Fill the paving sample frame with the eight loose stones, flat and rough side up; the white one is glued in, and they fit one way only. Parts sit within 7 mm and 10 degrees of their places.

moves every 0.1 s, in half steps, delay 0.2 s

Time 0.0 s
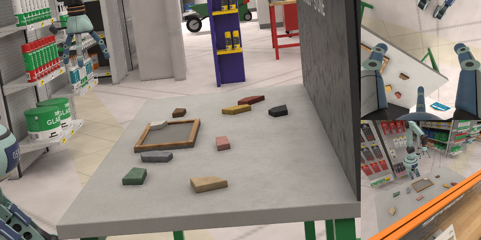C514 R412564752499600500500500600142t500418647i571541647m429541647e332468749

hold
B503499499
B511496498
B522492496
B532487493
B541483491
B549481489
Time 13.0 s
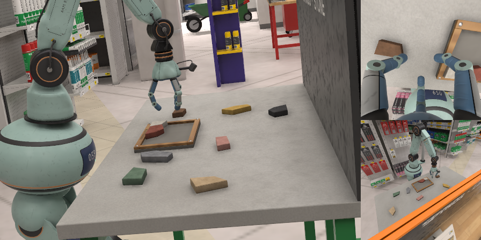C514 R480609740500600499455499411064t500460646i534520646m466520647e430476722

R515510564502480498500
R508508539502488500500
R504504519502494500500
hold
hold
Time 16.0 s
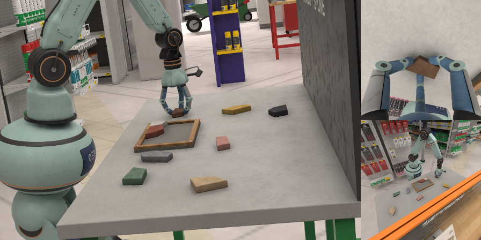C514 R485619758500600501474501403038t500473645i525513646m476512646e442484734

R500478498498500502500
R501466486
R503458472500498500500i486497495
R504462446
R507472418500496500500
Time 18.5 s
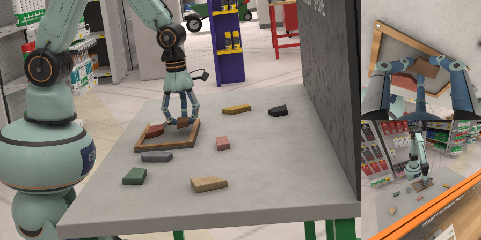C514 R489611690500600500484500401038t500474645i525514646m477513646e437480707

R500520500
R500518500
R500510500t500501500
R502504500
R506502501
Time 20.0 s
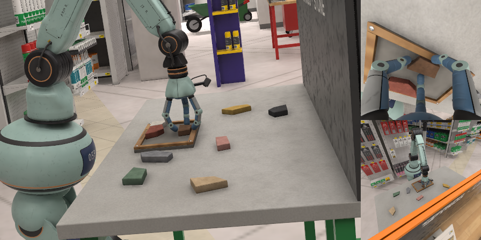C514 R490615690500600501484501401051t500467646i529517646m471517646e441482706

hold
Rt500499500i503502500
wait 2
R500496500
R500488498498500502500
R505478488498496502500i499499500
R512474477500490500500t500496500i501501500m497502500
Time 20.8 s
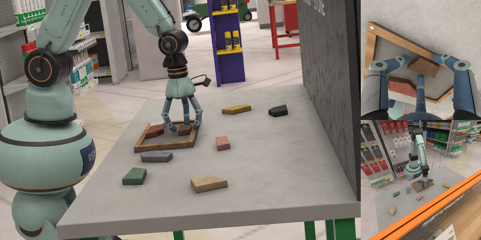C514 R490615690500600501484501401057t500464646i533519646m469518646e440482706

R522476458500480500500
R533482437500470500500t500494500i504502500m495503500
R543492420500464500500t500495500i504502500m495503500
R548500408500458500500
R550502405498456500500
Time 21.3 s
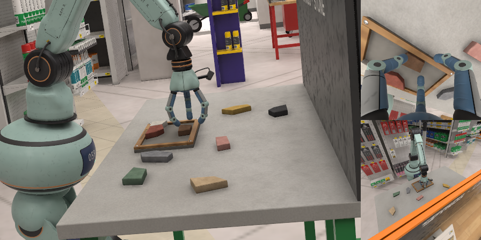C514 R495609681500600500499500400063t500460646i534520646m466520647e440482703

R550504407498456500500
R545508418498460500500
R538510430498466500500
R525508450498476498500
R515506469498486498500
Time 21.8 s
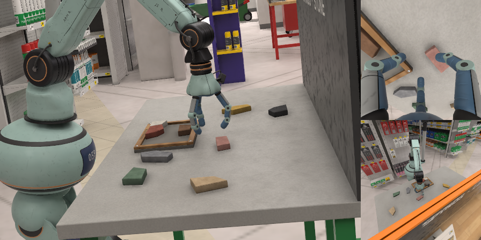C514 R508610656499600500538501408070t500457646i537521646m462522646e449493691

R507502487
R502500498500498500500
hold
hold
R500504500
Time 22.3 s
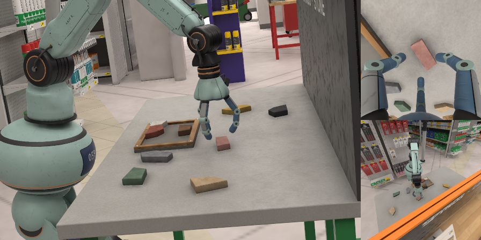C514 R512611648500600500550500413070t500457646i537521646m462522646e452497686

R502510500
R506518501
R506522503
R504524502
R502526500t500504500i497498500m503498500
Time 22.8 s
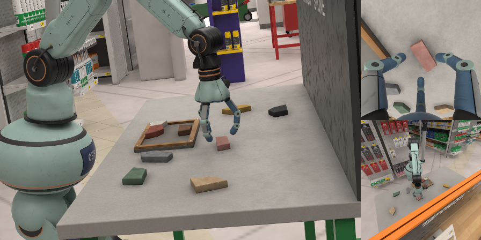C514 R512613648500600500550500413070t500457646i537521646m462522646e453499686

R500520500t500503500i496498500m505498500
R500510500t500503500i497499500m503498500
R500504500t500503499i496498499m504498499
R500502500500502500500t500500501i500499500m501500500
Rt500505500i496497500m505497500
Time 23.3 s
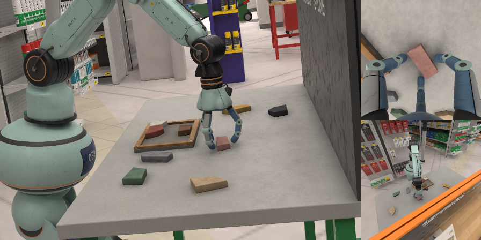C514 R513618648500600500550500413064t500459646i534520646m465520647e455501685

Rt500511501i491494501m509494501
Rt500512500i490495500m510494500
Rt500512500i490495500m510494500
Rt500500499i498499499m502499499
Rt500502497i492495496m505499497
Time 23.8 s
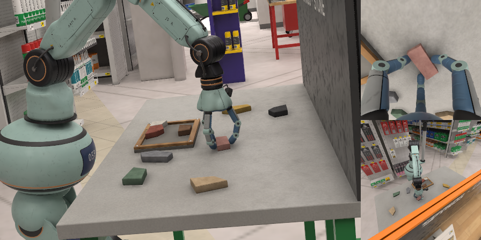C514 R513619648500600500549500413049t500467647i529516647m472516647e456501685

Rt500505496i487492494m509497495
Rm509498496
Rt500508498i486492495m510498497
hold
Ri487492495m509500498
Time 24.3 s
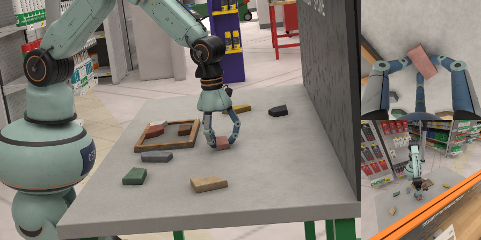C514 R513619648500600500549500413040t500472645i527515646m477511645e456501685

hold
Ri487491495m509501498
R500498500
R500490500
R500478500498498498500m509502498
R498464502498490498500
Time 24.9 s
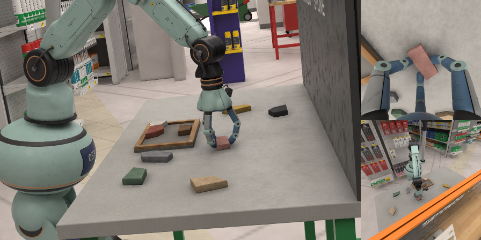C514 R513619648500600500549500413039t500474645i528515647m478511645e456501685

R493456505500480500500
R487462509500462502500i486493495m508496497
R485472512500442502500
R482486516500428500500
R478496520500418500500
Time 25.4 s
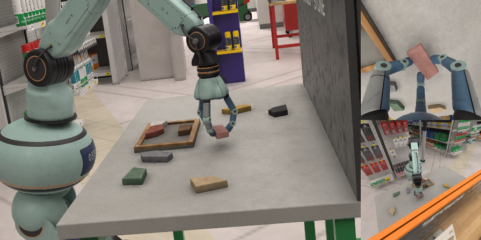C514 R511610649500600499563499423039t500474645i528515647m478511645e451496688

R476498520500412502500i486491495m508501498
R476500520500412502500
R476500520500412500500m508502498
R476500520500412502500i487491495
R476500520498412502500m508502498
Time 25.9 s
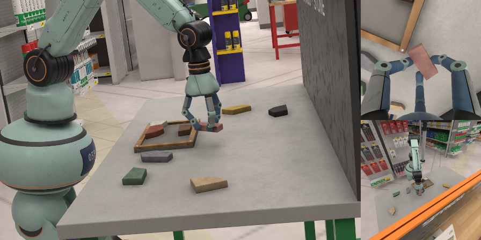C514 R505608655500600500599500489037t500475645i528516647m479508644e447491691

R476500522500412500500
R476498522500412502500
R476498520500412502500
R476500520500412502500
R476500520500410500500t500505498i487491495m507503498
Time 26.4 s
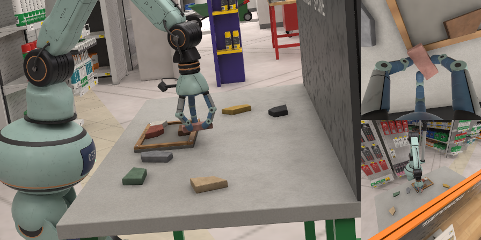C514 R499608660500600500574500568037t500475645i528515647m480509644e443487694

R476502520500410500500
R476504520500414502500
R478506518500422502500
R482508514500434500500
R489506509500456500500i485493495m506498498
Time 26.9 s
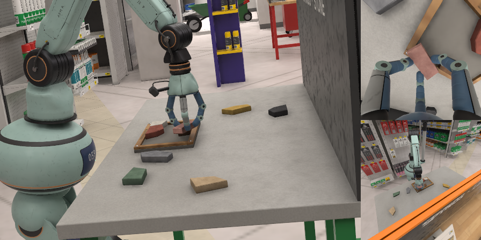C514 R492609666500600500498500600037t500475645i529515647m480509644e440483697

R493504505500474500500
R496502504500486500500
Ri486491495m507500498
Ri487491495m508501498
hold
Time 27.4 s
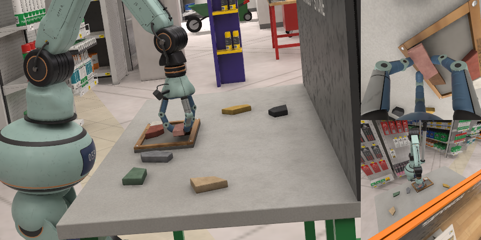C514 R489610668500600500460500592036t500475645i527516647m479508644e439483698

hold
R504502502
R508504503500498500500i487491495m508502498
R506506503
R502508502
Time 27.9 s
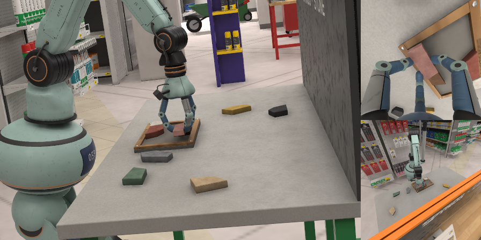C514 R489611669500600500460500592036t500475645i528516647m480508644e439483698

R500514500
R500518500
R500514500
R500508500
R500506500
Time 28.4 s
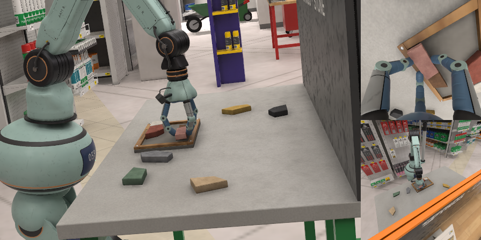C514 R490614669500600500459500591036t500475645i528515647m480508644e441485697

R502504500500498500500t500503499i490493496m505501498
Rt500501500i496498499m502500500
Rt500499500i501501500m499501500
Rt500497500i502501500m497502500
Rt500495500i504502500m495503500
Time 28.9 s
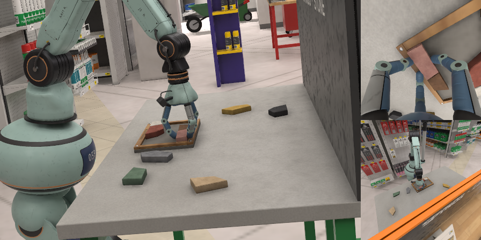C514 R490615669500600500459500591037t500475645i529516647m480508644e442485697

Rt500492501i504502499m490508501
Ri502502500m492507502
Rt500495502i499500500m494506502
Rt500497501m496504502
Rm496504502
